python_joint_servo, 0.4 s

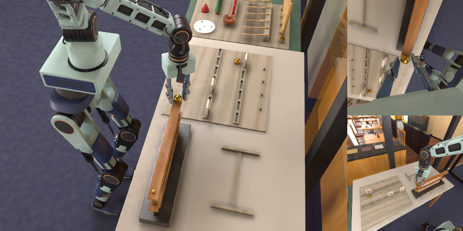R joints 78 34 77 123 -41 56 -99, 395 -100 209, -1 -1 -100, -85 -52 1, 38. Torso joints 414. Base. Camera 565 -934 1145, -14 62 -77, 98 22 0
arm.servo_j([1.355, 0.586, 1.339, 2.150, -0.713, 0.980, -1.729])
arm.gripper.move(0.038)
torso.move(0.414)
base.move(0.000, 0.000, 0.000)

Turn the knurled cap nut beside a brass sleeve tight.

arm.servo_j([1.419, 0.768, 1.492, 2.161, -0.893, 1.109, -2.438])
